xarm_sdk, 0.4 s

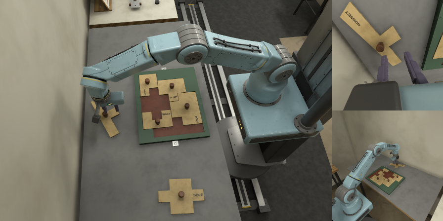R 728 56 69, -1 0 -100, -100 0 1, 33. Base. Camera 561 608 921, -6 -52 -85, -99 12 0
arm.set_servo_cartesian([728.2, 55.7, 68.8, 179.6, -0.1, -90.0])
arm.set_gripper_position(395)
base.move(0.0, 0.0, 0.0)

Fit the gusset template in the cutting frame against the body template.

arm.set_servo_cartesian([761.0, 47.2, 56.0, 180.1, -0.1, -88.0])
base.move(0.0, 0.1, 0.0)
